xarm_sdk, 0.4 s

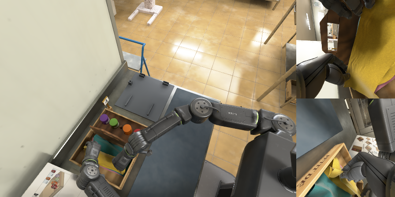R 593 211 70, 44 -2 -90, -3 100 -4, 0, tips 12 35 105, 16 45 106, 4 44 108, -11 38 103, -23 40 92. L 757 234 73, 66 5 -75, -15 99 -7, 0, tips 14 -37 102, 17 -48 105, 4 -48 104, -10 -43 102, -24 -45 92. Base. Camera 391 239 857, 29 -44 -85, -86 -51 -3
right.set_servo_cartesian([593.4, 210.5, 69.7, -177.3, 25.8, -177.0])
right.set_gripper_position(0)
right.move_thumb(11.9, 35.1, 105.5)
right.move_index(16.4, 44.9, 106.2)
right.move_middle(3.7, 44.1, 107.7)
right.move_ring(-10.8, 38.3, 102.5)
right.move_little(-23.3, 40.1, 92.1)
left.set_servo_cartesian([757.0, 234.0, 72.7, -174.8, 41.4, -168.0])
left.set_gripper_position(0)
left.move_thumb(13.6, -37.2, 102.1)
left.move_index(17.2, -48.1, 105.2)
left.move_middle(3.9, -48.0, 104.4)
left.move_ring(-10.4, -43.2, 102.4)
left.move_little(-23.7, -45.4, 92.0)
base.move(0.0, 0.0, 0.0)

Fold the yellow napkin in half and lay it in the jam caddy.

right.set_servo_cartesian([593.9, 199.3, 59.2, -169.5, 27.0, -173.4])
right.move_thumb(14.8, 57.3, 96.3)
right.move_index(16.4, 29.5, 100.5)
right.move_middle(4.2, 34.4, 102.8)
left.set_servo_cartesian([758.9, 224.2, 61.9, -171.7, 41.2, -166.0])
left.move_thumb(14.7, -48.0, 97.3)
left.move_index(16.7, -38.1, 101.3)
left.move_middle(3.3, -45.9, 103.1)
left.move_ring(-10.4, -44.1, 102.4)
left.move_little(-23.6, -45.4, 92.1)
base.move(0.1, -0.1, 0.0)
